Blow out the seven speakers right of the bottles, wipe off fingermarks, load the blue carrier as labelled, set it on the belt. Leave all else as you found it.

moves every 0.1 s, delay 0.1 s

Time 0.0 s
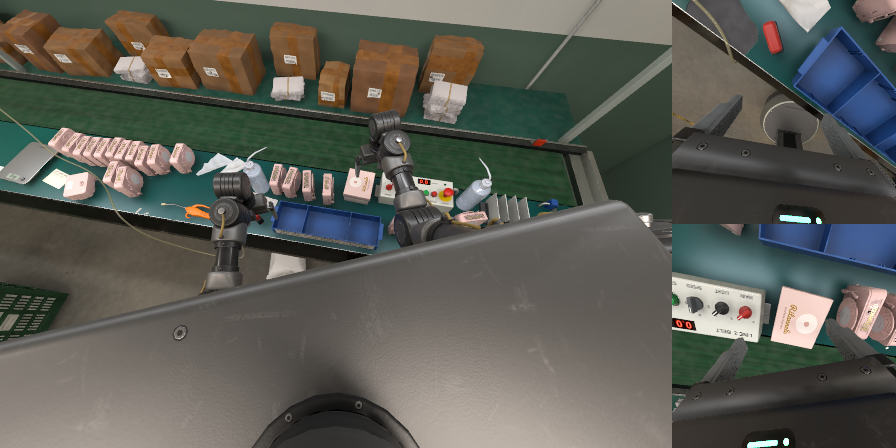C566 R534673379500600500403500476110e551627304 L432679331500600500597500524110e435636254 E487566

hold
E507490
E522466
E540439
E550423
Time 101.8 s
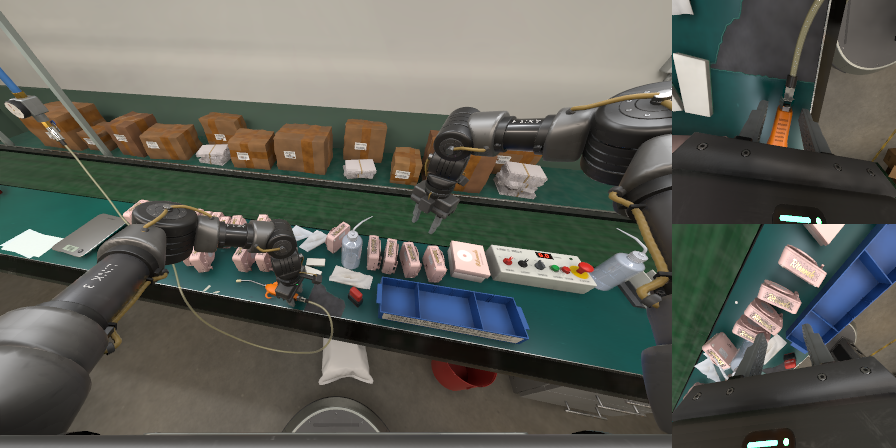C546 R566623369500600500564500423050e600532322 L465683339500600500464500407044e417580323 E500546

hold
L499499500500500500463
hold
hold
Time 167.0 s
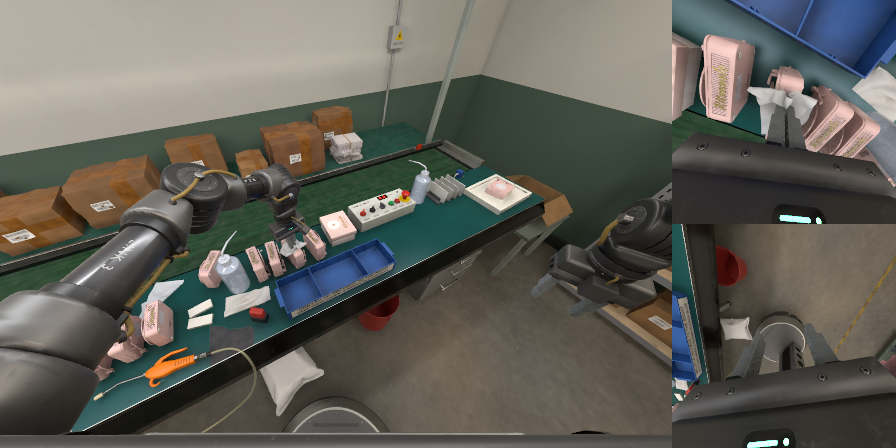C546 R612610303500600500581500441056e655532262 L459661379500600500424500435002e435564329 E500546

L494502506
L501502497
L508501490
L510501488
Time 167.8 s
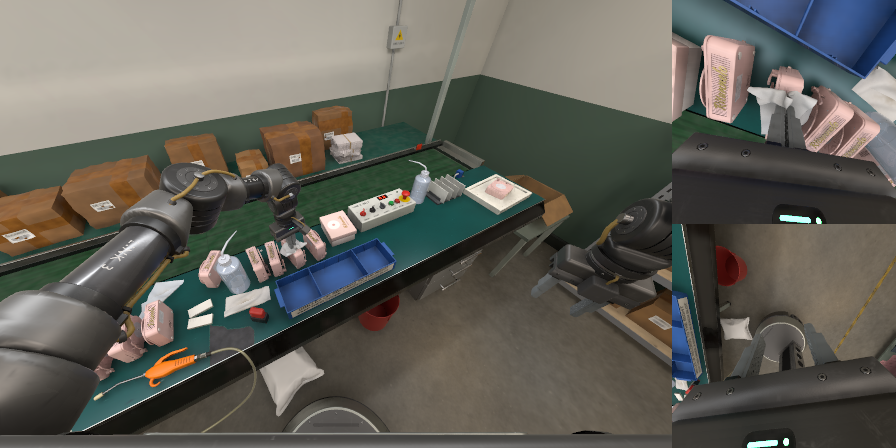C546 R612610303500600500581500441056e655532262 L459661379500600500424500435002e435564329 E500546

L496502505
L502500497
L505492494
L503482496
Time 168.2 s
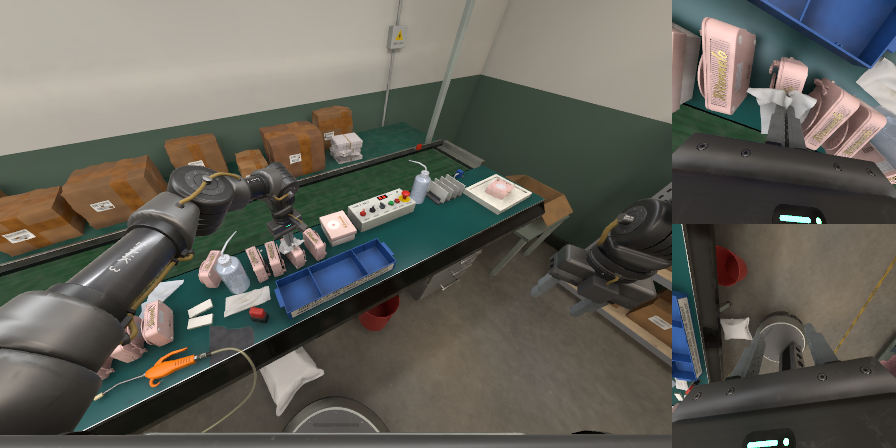C546 R612610303500600500581500441056e655532262 L457661381500600500424500435002e437565328 E500546

L501469498
L501462499
L500467499
L500479499
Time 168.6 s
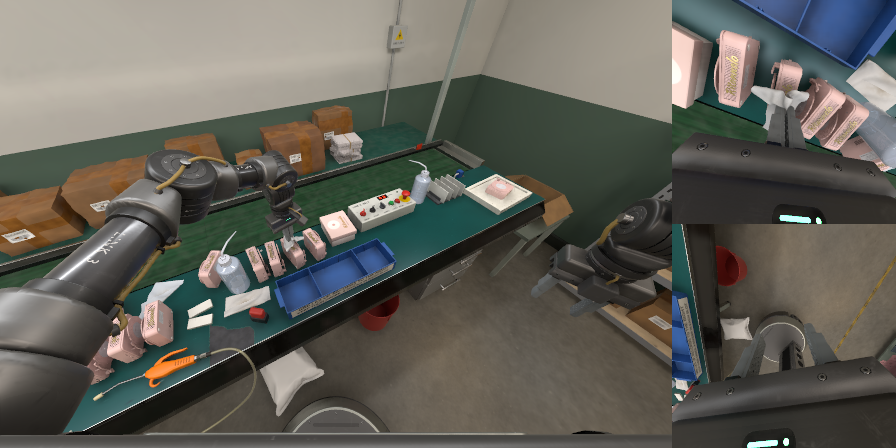C546 R612610303500600500581500441056e655532262 L458651380500600501424500435002e432557329 E500546

L500490500
hold
hold
hold
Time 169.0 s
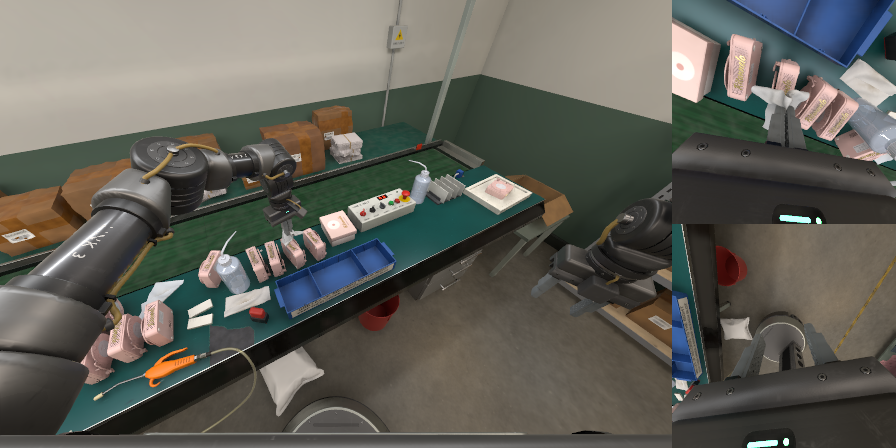C546 R612610303500600500581500441056e655532262 L458645380500600500424500435002e431553329 E500546

hold
L498495499e498492499
L496490498500501500500
L489487495500505500500
L482490491500509500500
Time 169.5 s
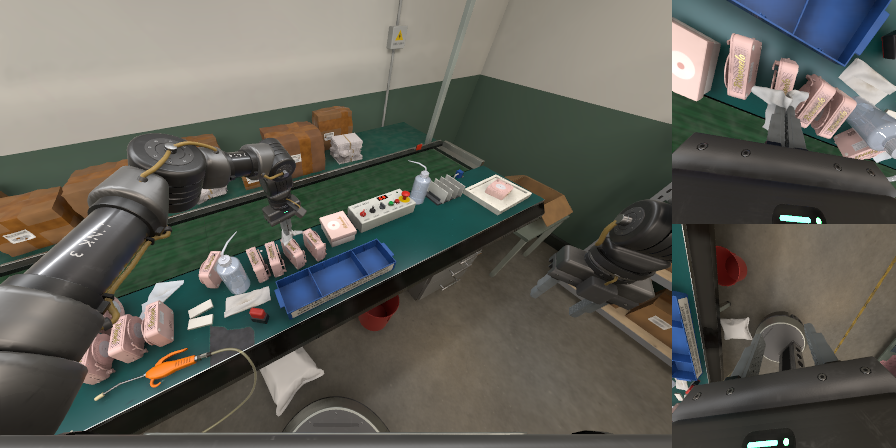C546 R612611303500600500581500441056e655532262 L457644380500600500424500435002e430551329 E500546

L474494489500514500500
L471499486499517500500
L472503487499516500500
L478507489500512500500
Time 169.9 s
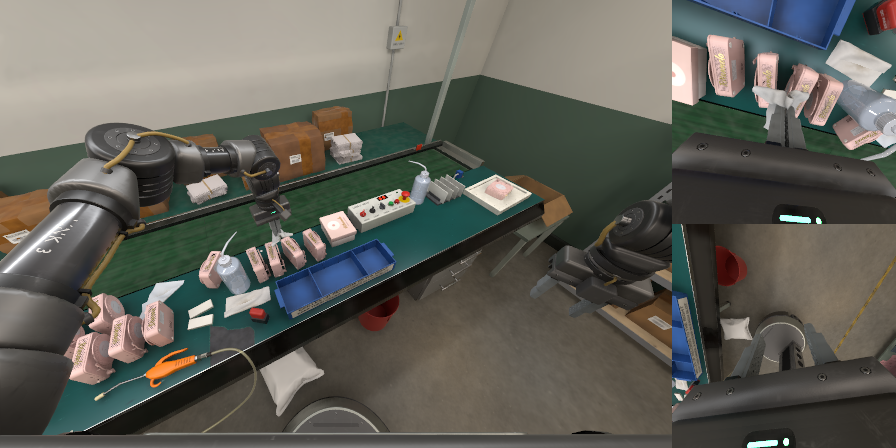C546 R612611303500600500581500441056e655532262 L448641375500600500414500450002e419547328 E500546

L486511493500507500500
L493512496
L497508499
hold
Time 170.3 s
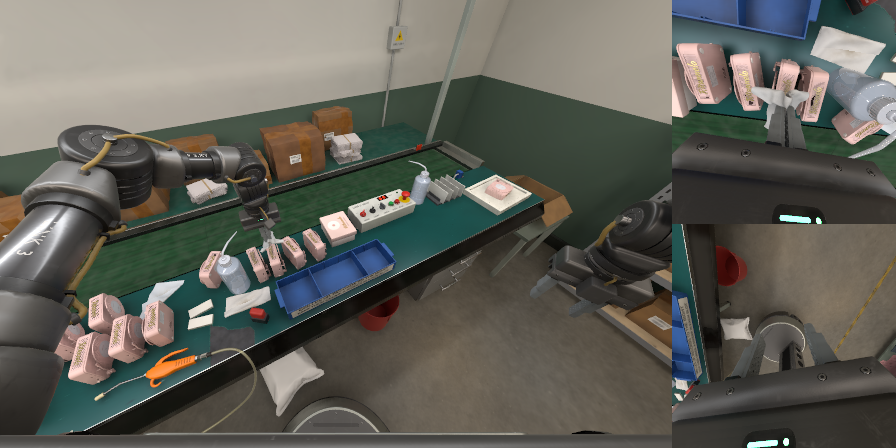C546 R612611303500600500581500441056e655532262 L442645372500600500408500460002e412547326 E500546

hold
hold
hold
L500504500
L500511500
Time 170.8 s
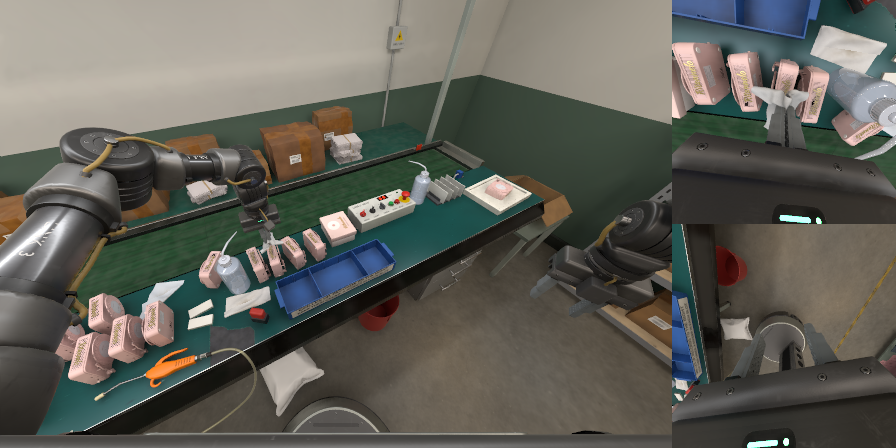C546 R612611303500600500581500441056e655532262 L442646372500600500409500459002e412548326 E500546

L500520500
L500526500
L500527499
L500524499
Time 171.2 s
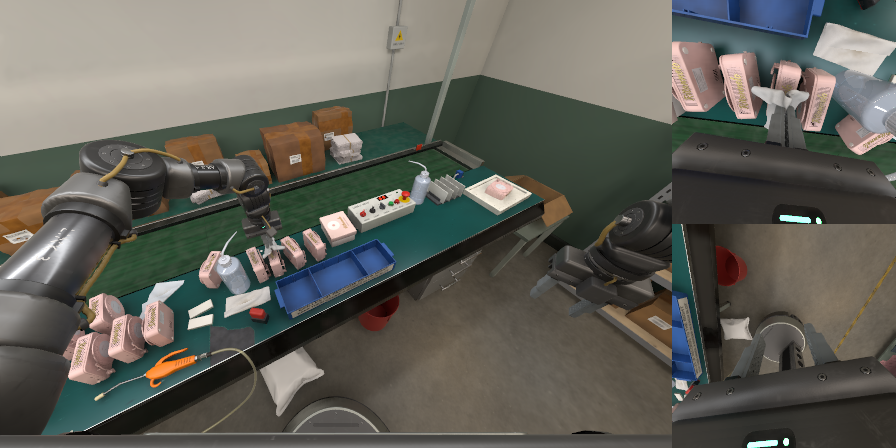C546 R612611303500600500581500441056e655532262 L442654372500600500409500459002e413553327 E500546

L500517500
L500512500
L500508500
L500507500
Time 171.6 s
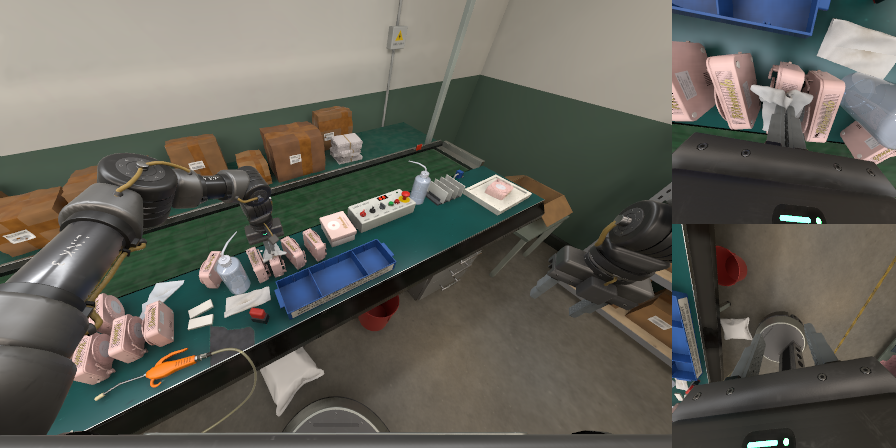C546 R612611303500600500581500441056e655532262 L442661372500600500409500459002e415559327 E500546

L500505500
hold
hold
L502501495
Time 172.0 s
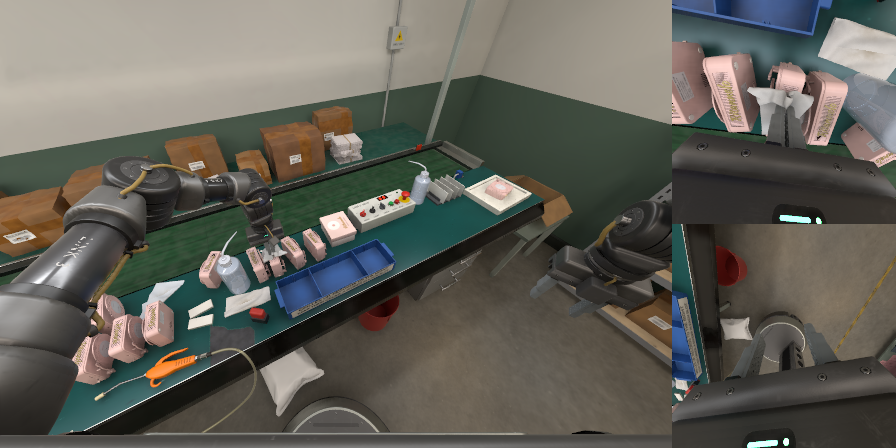C546 R612611303500600500581500441056e655532262 L442662372500600500409500459002e415560327 E500546

L503501491
L502501495
L499502503
L495502511
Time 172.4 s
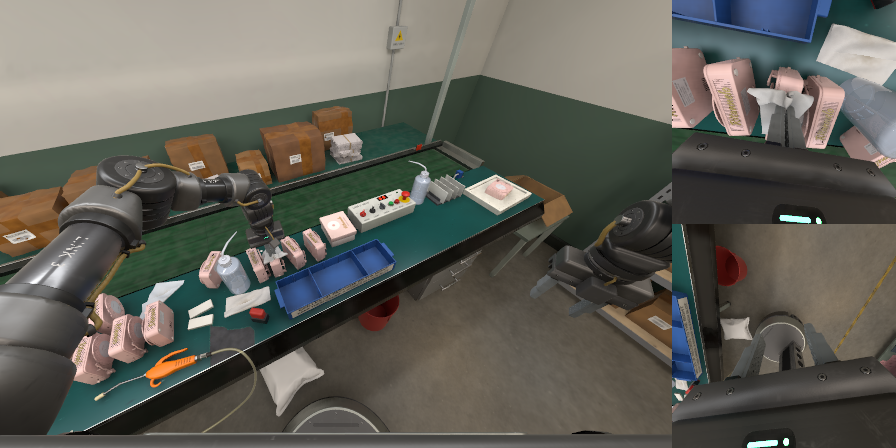C546 R612611303500600500581500441056e655532262 L442662371500600500409500459002e414560327 E500546

L494501514
L496501507
L501501497
L504502488
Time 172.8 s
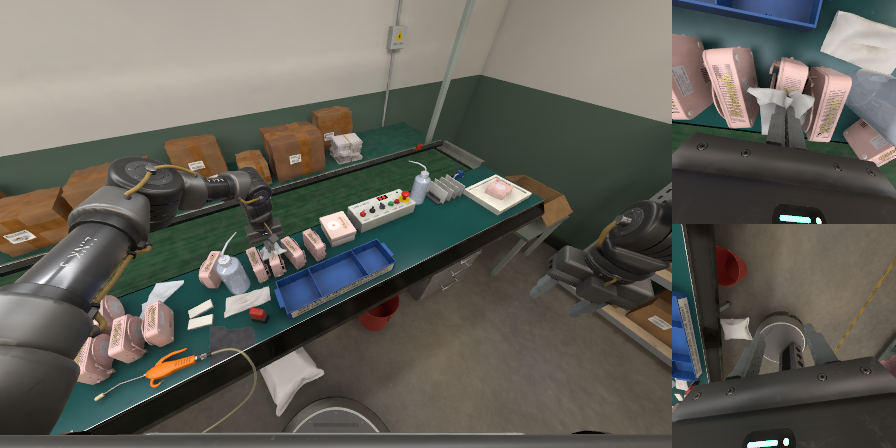C546 R612611303500600500581500441056e655532262 L441662374500600500409500459002e417561327 E500546

L505502485
L502501493
L498501504
L495502513
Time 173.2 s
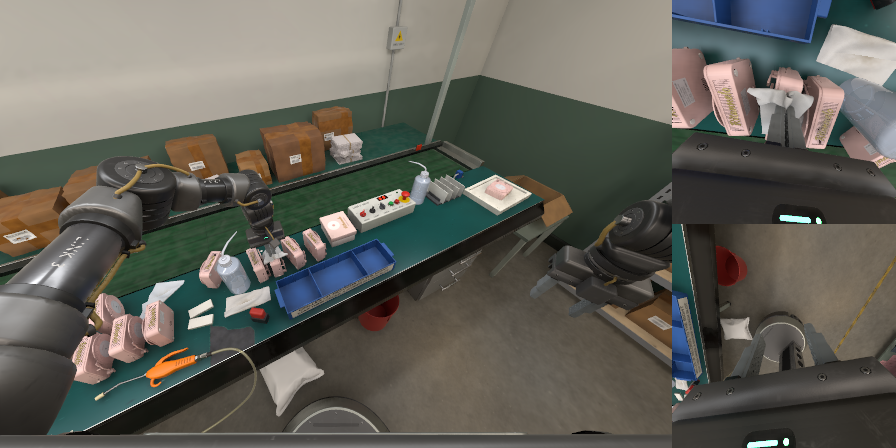C546 R612611303500600500581500441056e655532262 L442662371500600500409500459002e414560327 E500546

L494502514
L497501506
L501500496
L502492492
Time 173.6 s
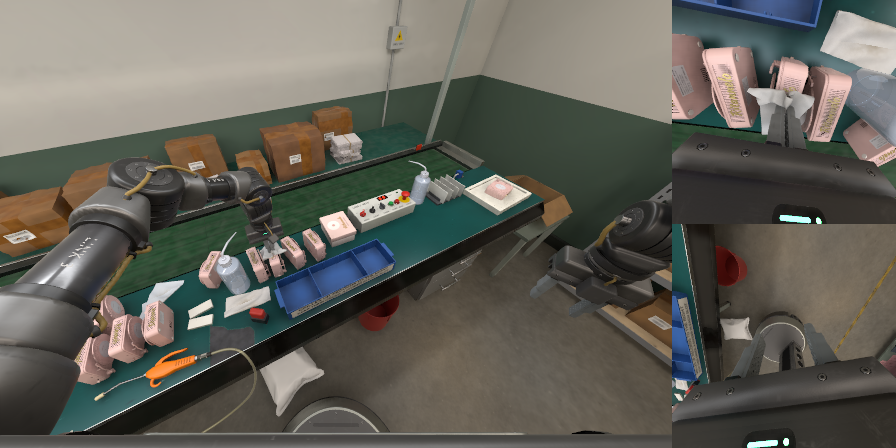C546 R612611303500600500581500441056e655532262 L441662374500600500409500459002e417561327 E500546

L502482494
L501469498
L501463499
L500467500
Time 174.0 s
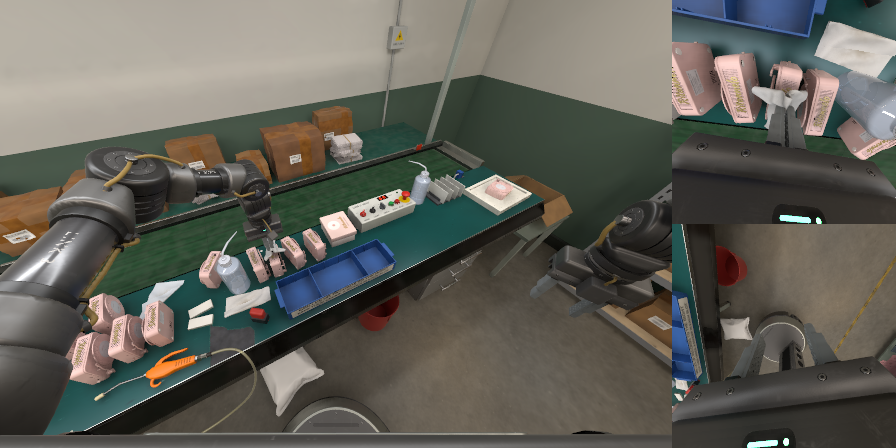C546 R612611303500600500581500441056e655532262 L442654372500600500409500459002e413556326 E500546

L500478500e497482500
L500490500
hold
L500500500
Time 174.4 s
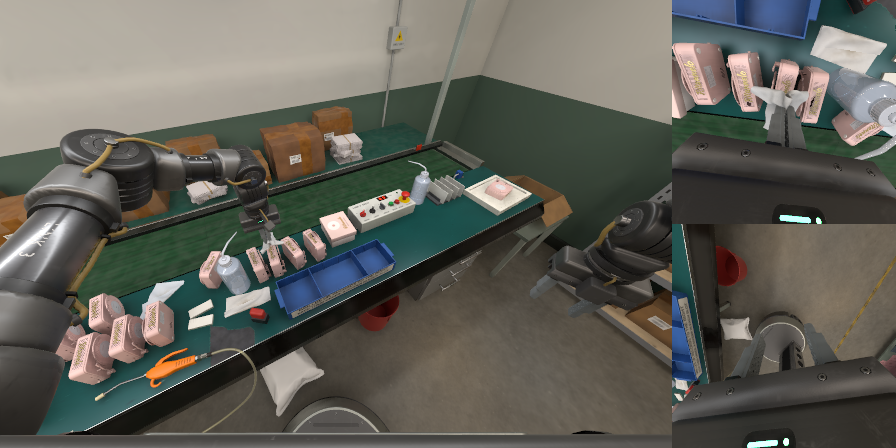C546 R612611303500600500581500441056e655532262 L442646372500600500409500460002e412548326 E500546

hold
hold
hold
hold
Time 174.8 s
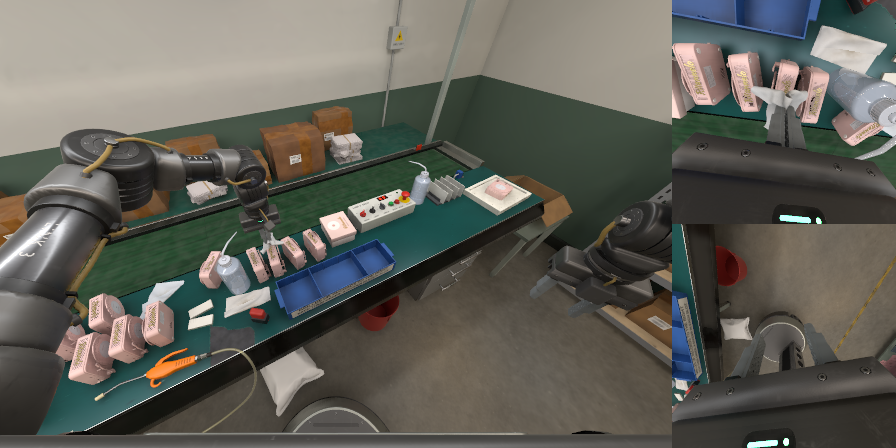C546 R612611303500600500581500441056e655532262 L442646372500600500409500459002e412548326 E500546

L499494499
L497488497501499500500
L496487496502496502500
L494492495504491504500
L493496495506487506500
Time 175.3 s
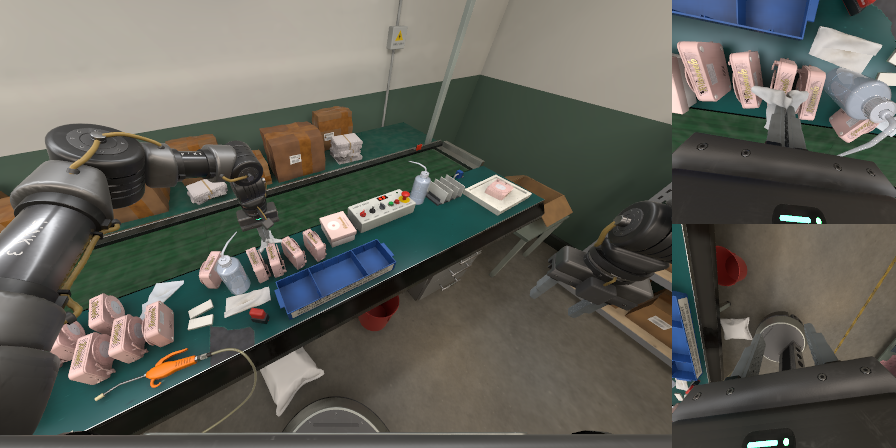C546 R612611303500600500581500441056e655532262 L441643371499600501410500457002e409546325 E500546

L493497496507485507500
L492498495507483507500
L491499494508483507500
L490500493508483507500
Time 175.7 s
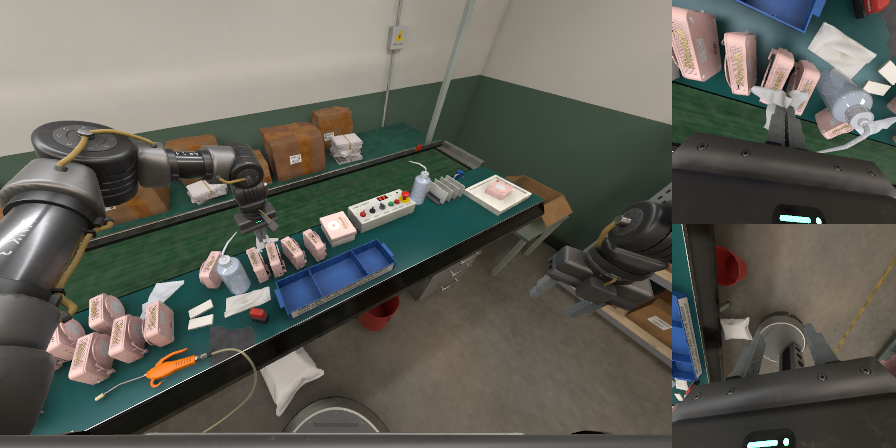C546 R612611303500600500581500441056e655532262 L438641369489599509420497440002e408545325 E500546

L491500493508483508500
L492500493508482508500
L493501494508483507500e511500503
L493502495507485506500e513495503
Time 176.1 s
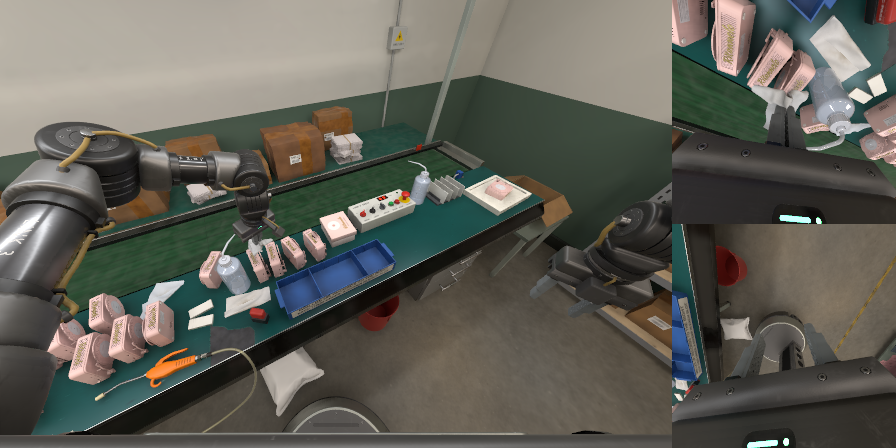C546 R612611303500600500581500441056e655532262 L434641366476596516438497422002e409545325 E500546

L493504495505487506500e514496503
L494508495503492504500e509500502
L496512495e503505501
L498509497
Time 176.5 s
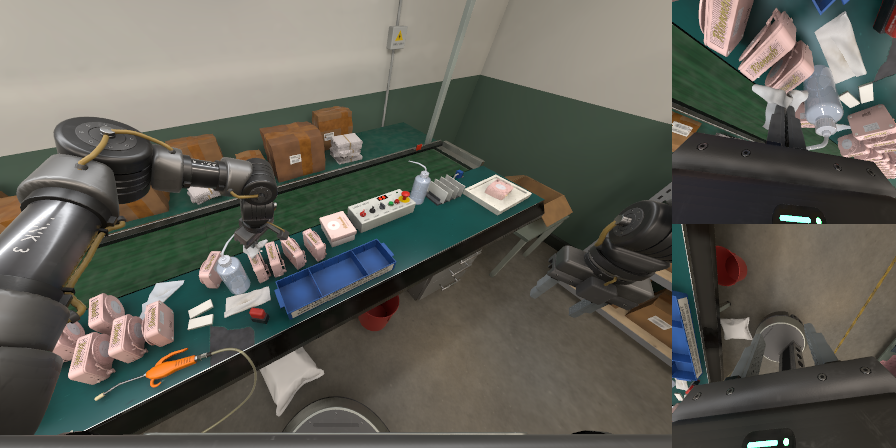C546 R612611303500600500581500441056e655532262 L432643364465592518453500412002e413544326 E500546

L499504499
hold
hold
hold
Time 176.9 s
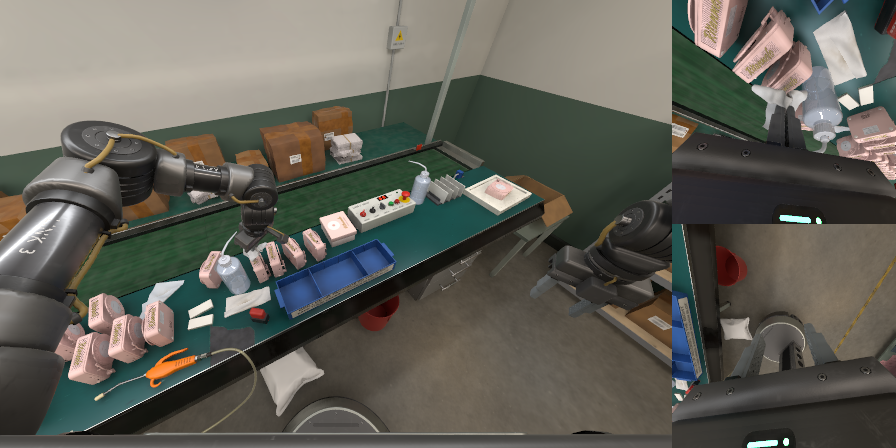C546 R612611303500600500581500441056e655532262 L431645364465592518453499412002e414546326 E500546

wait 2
L498505501
L496511502
L492519504
L490525505
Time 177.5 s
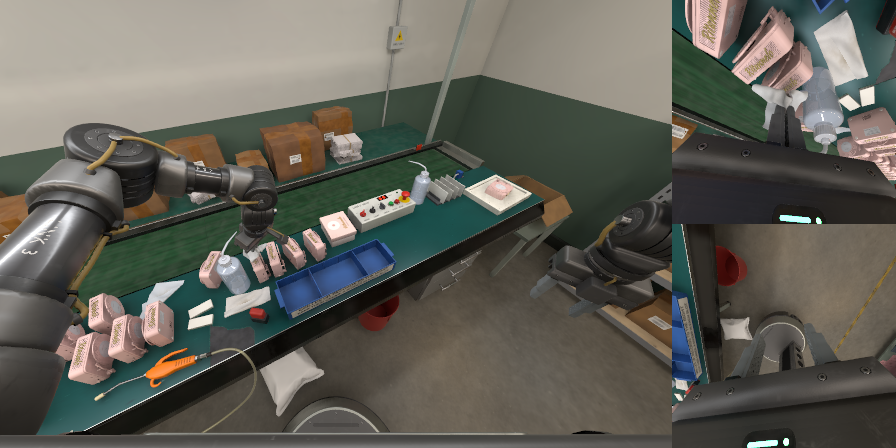C546 R612611303500600500581500441056e655532262 L431647364465592518453499412002e413547327 E500546

L490527505
L491525504
L493518504
L495512503
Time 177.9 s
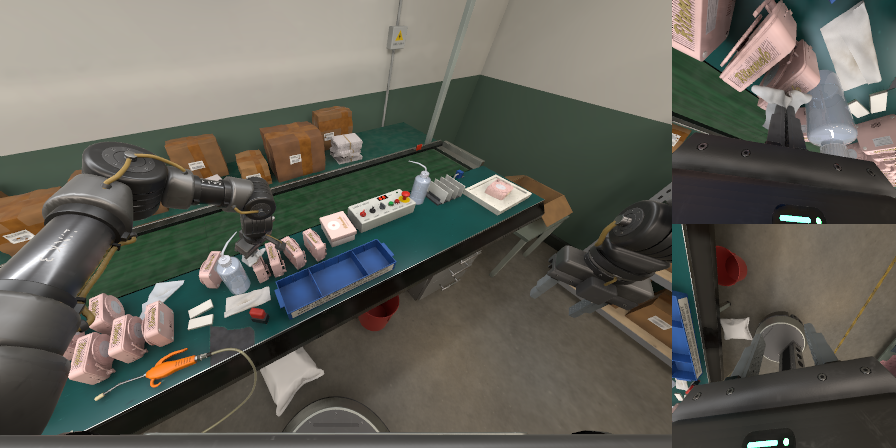C546 R612611303500600500581500441056e655532262 L427657366465592518453499412002e413555326 E500546

L497508502
L498507500
L499504500
hold
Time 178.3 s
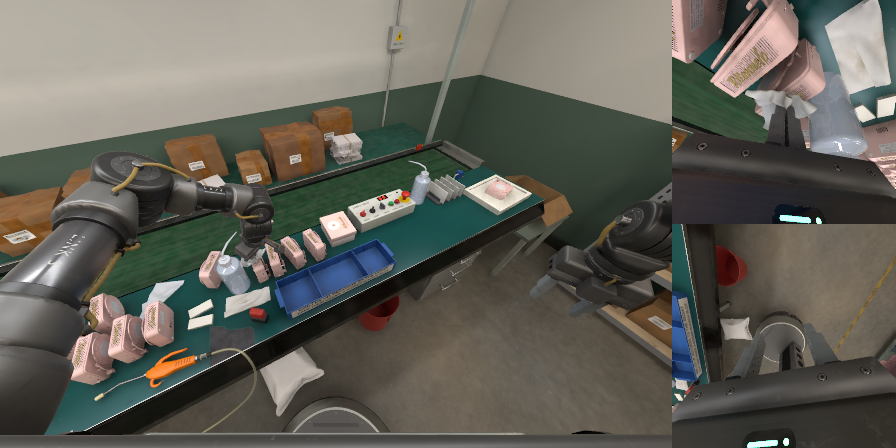C546 R612611303500600500581500441056e655532262 L425661367465592518453499412002e413558326 E500546

hold
hold
L502501496
L504501492
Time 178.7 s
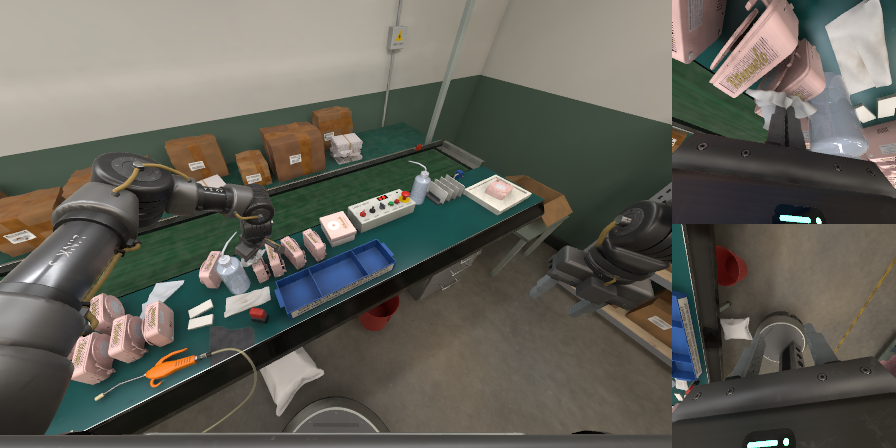C546 R612611303500600500581500441056e655532262 L425661367465592518453499412002e413558326 E500546

L503501495
L498501502
L494501511
L491501514e495508498
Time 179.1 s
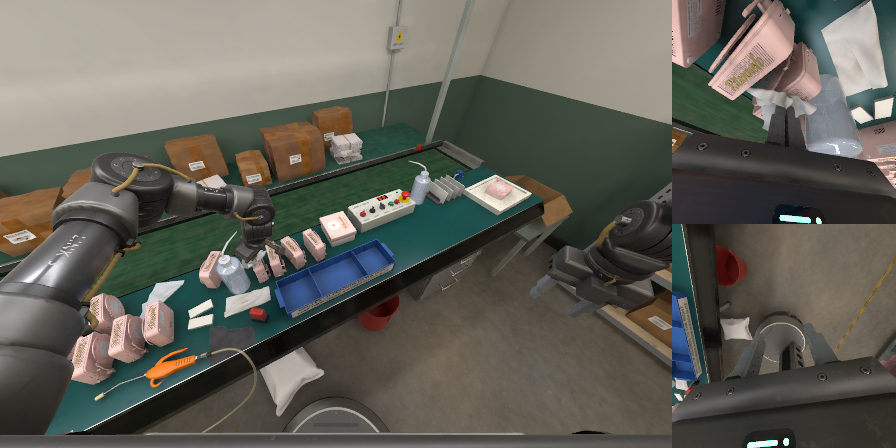C546 R612611303500600500581500441056e655532262 L425661366465592518453499412002e413558326 E500546

L496501507e495507498
L501501496e497504499
L507501488e500500500
L509501486e500501500
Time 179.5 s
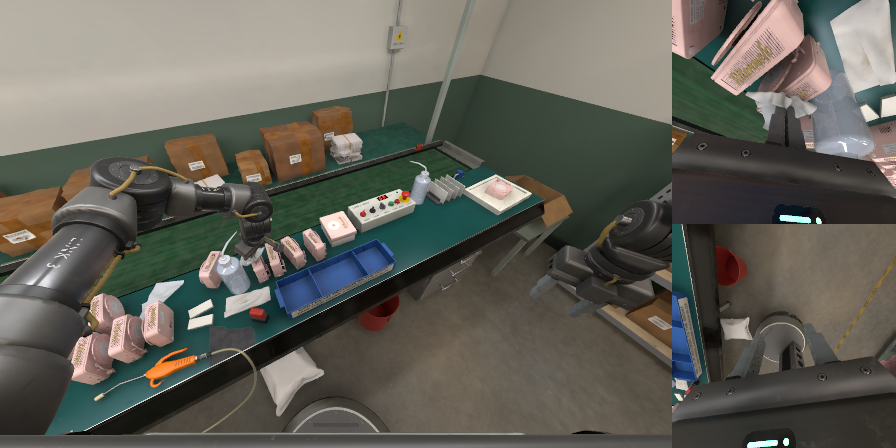C546 R612611303500600500581500441056e655532262 L425661368465592518453500412002e412560326 E500546

L504501493
L497501504
L492501512
L491501514
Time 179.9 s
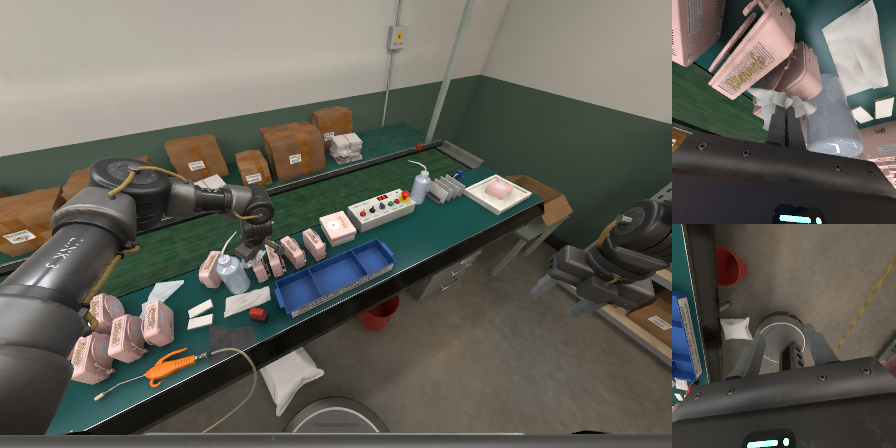C546 R612611303500600500581500441056e655532262 L425661367465592518453499412002e411560326 E500546

L497501505
L504499495
L509490490
L510479491e500483501
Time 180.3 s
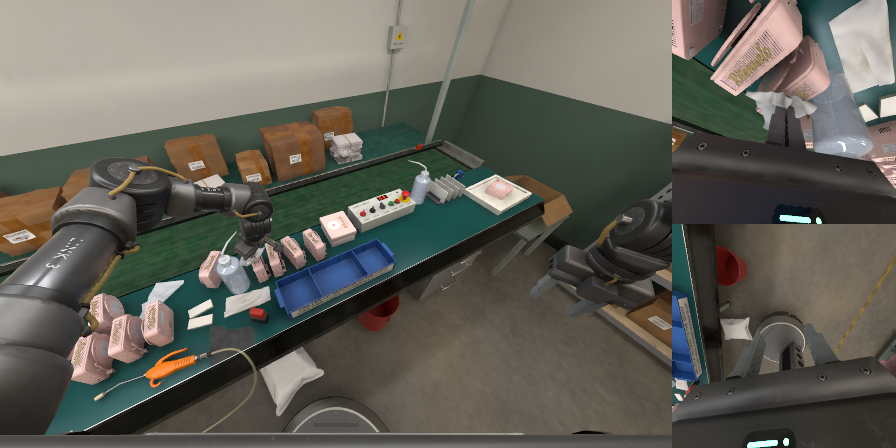C546 R612611303500600500581500441056e655532262 L425661367465592518453499412002e411560326 E500546

L512468493e503472502
L513464492e504470501
L512470494500499500500e505477501
L508480495
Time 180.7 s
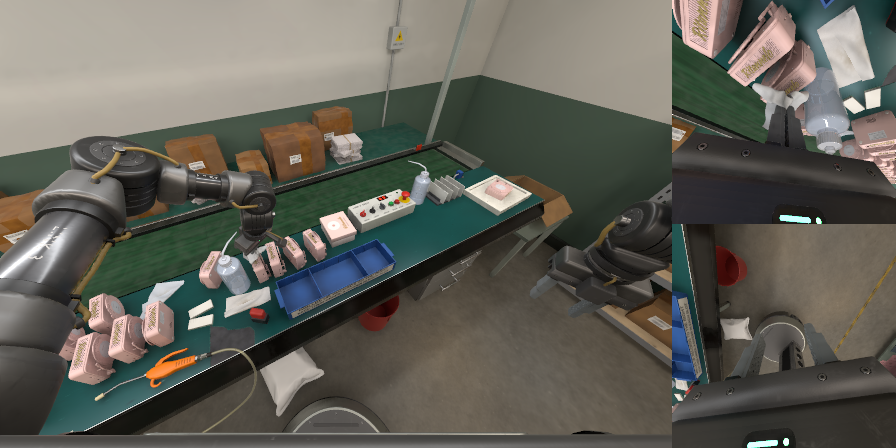C546 R612611303500600500581500441056e655532262 L430649365465592519453500412002e412551326 E500546

L503490498
hold
hold
hold
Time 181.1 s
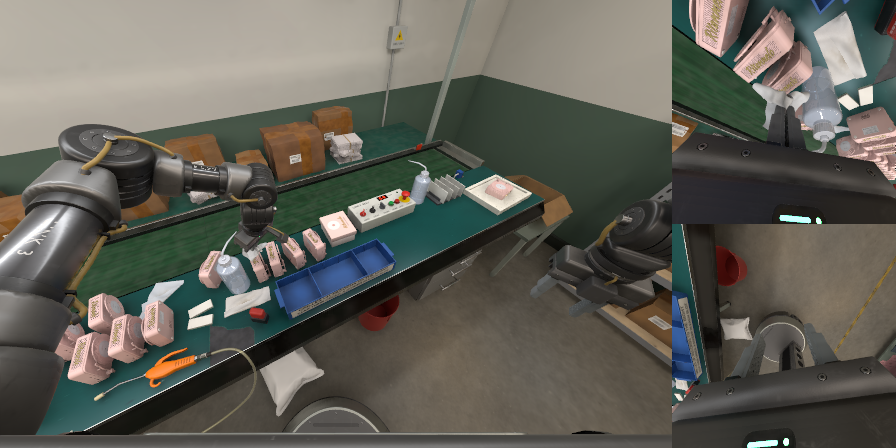C546 R612611303500600500581500441056e655532262 L431644364465592518453500412002e413547326 E500546

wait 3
L500500500
hold
hold
L500494500
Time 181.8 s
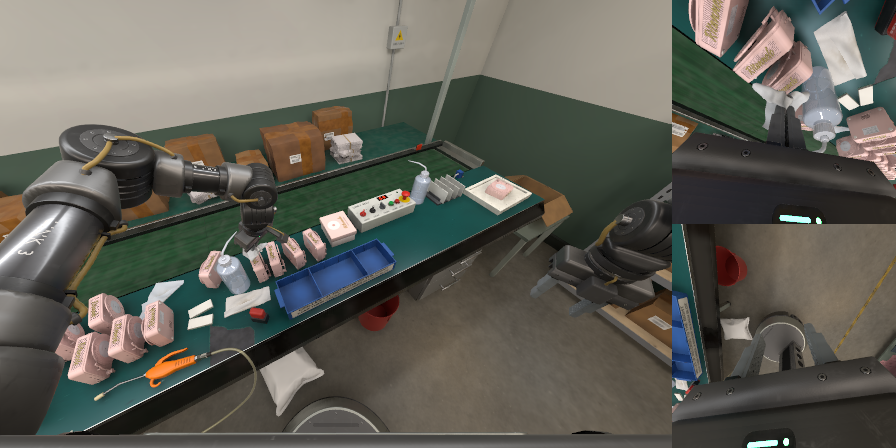C546 R612611303500600500581500441056e655532262 L431645364465592518453500412002e413547326 E500546

L500485500
L500471500e500470497
L500459500e502459495
L499449499e502448491
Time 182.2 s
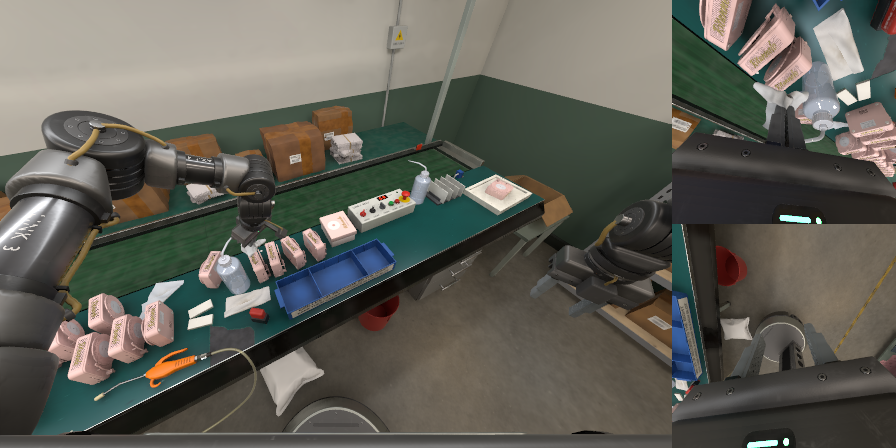C546 R612611303500600500581500441056e655532262 L431637364465592518453500412002e412542325 E500546

L495446498e497453488
L485453497499498498500e483462485
L472467494498496495500e470473482
L458482492497493492500e456483478
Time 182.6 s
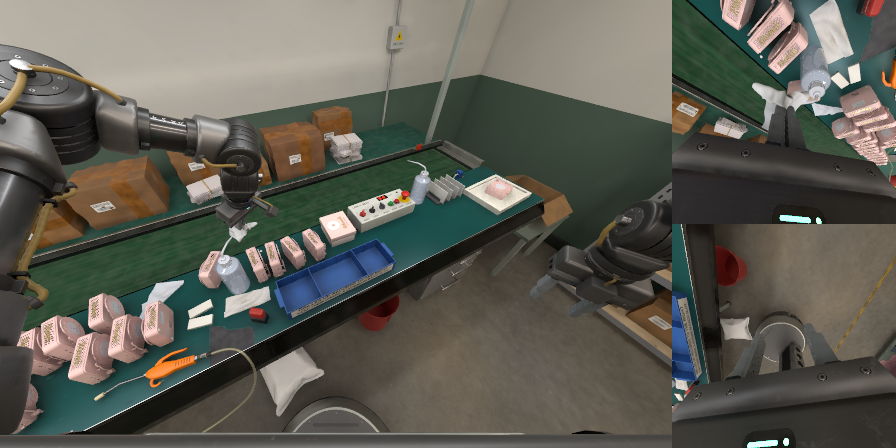C546 R612611303499600500581500441056e654532262 L427617363467593517454500411002e410524321 E500546

L448493490496492491500
L445499488496492491500
L445500488497492491500
L445501488497492491500
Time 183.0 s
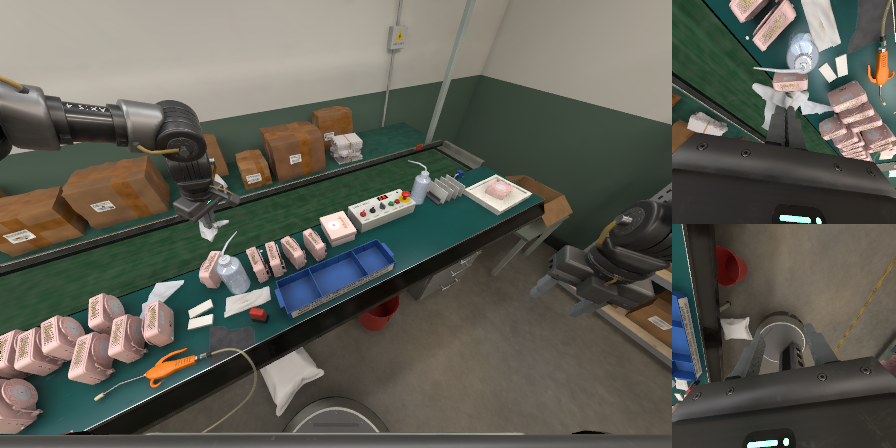C546 R612611303500600500581500441056e655532262 L407614358477597510464501407002e391520311 E500546

L445501489497491491500e458506470
L445500489497491491500
L446501489497492491500
L449506489497492491500
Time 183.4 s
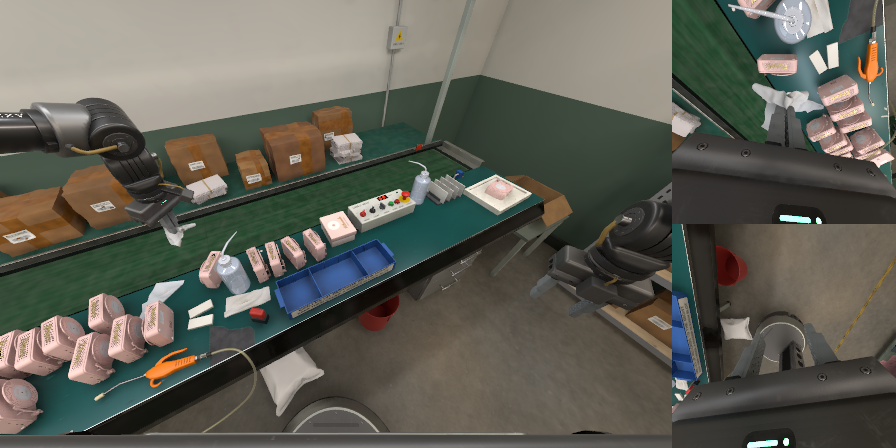C546 R612611303500600500581500441056e655532262 L385614354490599504476501403002e373523299 E500546

L455513491497492491500
L467527493498494494500
L480541496e490534500
L491552499e493539503
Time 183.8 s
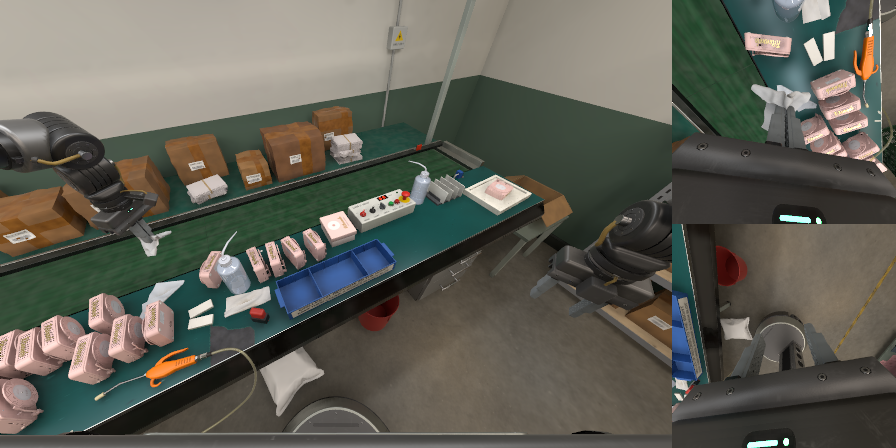C546 R612611303500600500581500441056e655532262 L369622350500600500485500401002e365530293 E500546

L497556500e497539505
L500557500
L501558500
L501557500
